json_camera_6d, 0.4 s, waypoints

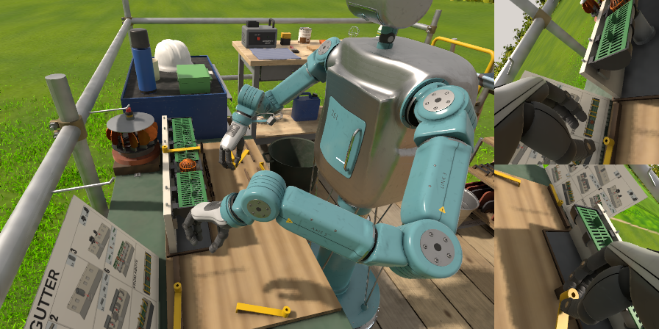R -46 -1 953, 0 80 61, -68 45 -58, 9, tips 15 34 124, 24 57 125, 6 58 125. L -93 173 640, -20 85 49, 86 39 -33, 26, tips 15 -27 124, 24 -67 125, 7 -68 125. Base. Camera 1456, 4 -82 -57
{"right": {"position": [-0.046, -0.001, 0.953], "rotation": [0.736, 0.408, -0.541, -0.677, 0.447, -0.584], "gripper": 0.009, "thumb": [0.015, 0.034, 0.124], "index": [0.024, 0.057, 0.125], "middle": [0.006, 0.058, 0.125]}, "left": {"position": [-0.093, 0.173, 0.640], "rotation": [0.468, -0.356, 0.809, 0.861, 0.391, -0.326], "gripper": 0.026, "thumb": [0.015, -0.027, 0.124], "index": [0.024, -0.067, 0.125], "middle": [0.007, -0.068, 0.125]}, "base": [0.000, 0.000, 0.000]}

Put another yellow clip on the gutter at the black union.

{"right": {"position": [-0.127, -0.057, 0.974], "rotation": [0.502, 0.510, -0.699, -0.865, 0.293, -0.407], "gripper": 0.000, "thumb": [0.016, 0.044, 0.121], "index": [0.023, 0.052, 0.124], "middle": [0.006, 0.052, 0.123]}, "left": {"position": [-0.128, 0.195, 0.649], "rotation": [0.569, -0.255, 0.782, 0.798, 0.398, -0.452], "gripper": 0.026, "thumb": [0.015, -0.026, 0.124], "index": [0.024, -0.067, 0.125], "middle": [0.007, -0.067, 0.125]}, "base": [0.000, 0.000, 0.000]}
